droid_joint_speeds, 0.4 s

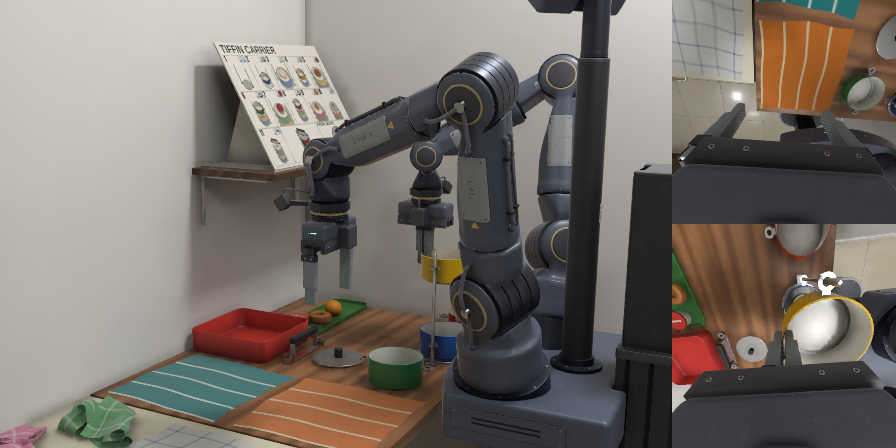R joints -31 6 -23 118 -20 60 111, 349 -212 212, 0 0 -100, -100 3 0, 3. L joints -23 0 -16 116 -21 68 16, 339 236 247, 0 0 -100, 0 -100 0, 110. Torso joints 517. Base. Camera -339 1480 625, 46 -87 -18, -88 -47 1

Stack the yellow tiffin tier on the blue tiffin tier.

[0.08, 0.16, -0.04, 0.13, 0.00, -0.30, -0.03, 1.00, 0.00, 0.00, 0.00, 0.00, 0.00, 0.00, 0.00, 0.00, 0.000, 0.000, 0.000, 0.000]
